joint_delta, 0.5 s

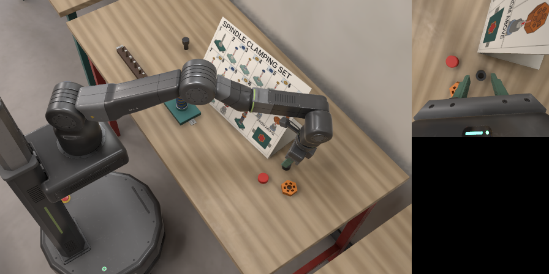R joints 38 76 20 7 97 26, 597 -463 914, -12 24 -96, 90 44 0, 48. Torso joints 499. Base. Camera -71 -977 2249, 30 46 -83, 83 -55 0

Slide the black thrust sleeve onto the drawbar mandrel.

R499495509500495499500 B500500500
